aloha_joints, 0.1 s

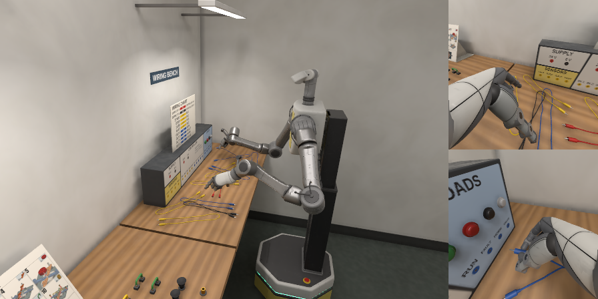R joints 18 15 -7 92 -16 -80 110, 690 -389 82, 57 18 -80, 10 -98 -15, 0, tips 18 39 122, 19 60 123, 7 49 68, -12 47 60. L joints -17 53 -2 136 26 -57 85, 486 394 184, 34 -49 -80, -82 -57 0, 73, tips 9 10 133, 17 -112 134, 7 -47 81, -10 -44 71. Torso joints 804. Base. Camera 133 1687 932, 22 -90 -37, -97 -25 2
[-0.303, 0.925, -0.028, 2.377, 0.448, -1.002, 1.481, 0.71, 0.009, 0.010, 0.133, 0.017, -0.112, 0.134, 0.007, -0.047, 0.081, -0.010, -0.044, 0.071, 0.322, 0.267, -0.119, 1.598, -0.275, -1.398, 1.915, 0.00, 0.018, 0.039, 0.122, 0.019, 0.060, 0.123, 0.007, 0.049, 0.068, -0.012, 0.047, 0.060, 0.804, 0.000, 0.000, 0.000]

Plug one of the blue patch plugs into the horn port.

[-0.304, 0.926, -0.027, 2.377, 0.449, -1.002, 1.481, 0.71, 0.009, 0.010, 0.133, 0.017, -0.112, 0.135, 0.007, -0.047, 0.081, -0.010, -0.043, 0.072, 0.407, 0.262, -0.080, 1.420, -0.316, -1.385, 2.028, 0.00, 0.019, 0.050, 0.118, 0.021, 0.050, 0.118, 0.007, 0.049, 0.068, -0.011, 0.046, 0.061, 0.804, 0.000, 0.000, 0.000]
